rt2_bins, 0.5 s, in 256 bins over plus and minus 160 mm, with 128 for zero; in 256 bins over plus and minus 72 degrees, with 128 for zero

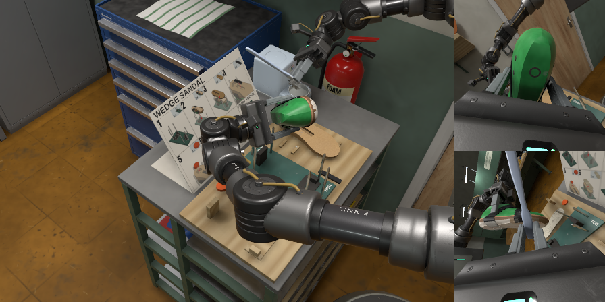R 605 -205 327, 5 94 -34, 63 -29 -72, 17. L 540 -36 351, -57 -82 -1, -53 38 -76, 72. Base. Camera 251 726 1096, 36 -56 -74, -85 -53 0

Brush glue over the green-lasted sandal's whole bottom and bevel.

0 139 94 104 113 118 129 255 124 128 130 128 128 128 109 128 128 128
